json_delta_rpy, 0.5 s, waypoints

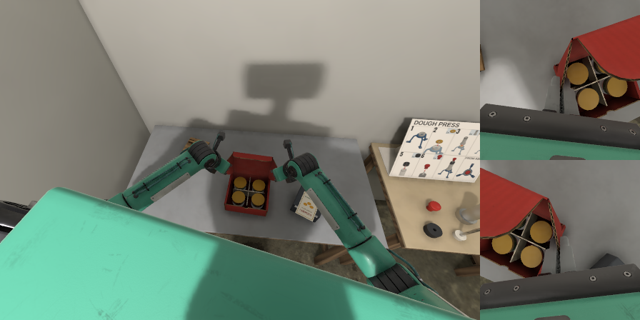R 584 1 186, 33 32 -89, 68 -74 -1, 3. L 551 217 190, 43 -18 -89, -37 -93 0, 3. Base. Camera 124 22 917, 54 16 -83, 29 -96 0

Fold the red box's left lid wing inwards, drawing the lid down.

{"right": {"position": {"x": -14.0, "y": 26.3, "z": -0.7}, "rotation": {"roll": -0.2, "pitch": -1.2, "yaw": -29.9}, "grip": 0.04}, "left": {"position": {"x": -4.5, "y": -30.3, "z": -0.7}, "rotation": {"roll": 0.6, "pitch": -0.6, "yaw": 29.1}, "grip": 0.04}}
